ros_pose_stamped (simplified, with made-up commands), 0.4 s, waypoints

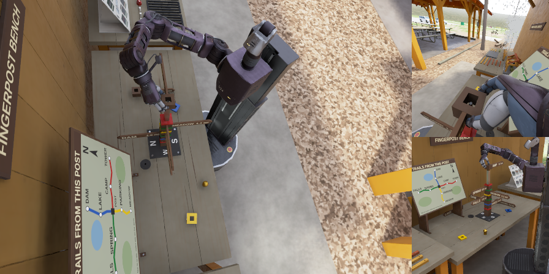R 446 -69 494, -47 24 -85, 49 87 -2, 43, tips 12 9 105, 20 65 105, 7 65 105, -9 36 47, -18 35 43. Base. Camera 741 281 1303, -38 -16 -91, -75 63 20
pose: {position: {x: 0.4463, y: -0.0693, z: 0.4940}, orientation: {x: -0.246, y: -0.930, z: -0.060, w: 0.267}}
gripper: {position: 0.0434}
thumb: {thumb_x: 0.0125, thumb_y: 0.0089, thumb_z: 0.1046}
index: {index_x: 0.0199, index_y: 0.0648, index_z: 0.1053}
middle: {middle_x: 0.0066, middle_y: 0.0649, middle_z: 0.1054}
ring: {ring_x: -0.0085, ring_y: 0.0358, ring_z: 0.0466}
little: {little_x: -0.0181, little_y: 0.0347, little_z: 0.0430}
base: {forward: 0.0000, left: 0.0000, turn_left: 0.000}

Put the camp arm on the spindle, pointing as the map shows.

pose: {position: {x: 0.4468, y: -0.0691, z: 0.4191}, orientation: {x: -0.247, y: -0.930, z: -0.060, w: 0.267}}
gripper: {position: 0.0282}
thumb: {thumb_x: 0.0179, thumb_y: 0.0567, thumb_z: 0.0856}
index: {index_x: 0.0182, index_y: 0.0401, index_z: 0.0974}
middle: {middle_x: 0.0042, middle_y: 0.0404, middle_z: 0.0957}
ring: {ring_x: -0.0086, ring_y: 0.0360, ring_z: 0.0463}
little: {little_x: -0.0178, little_y: 0.0347, little_z: 0.0430}
base: {forward: 0.0001, left: -0.0001, turn_left: 0.000}
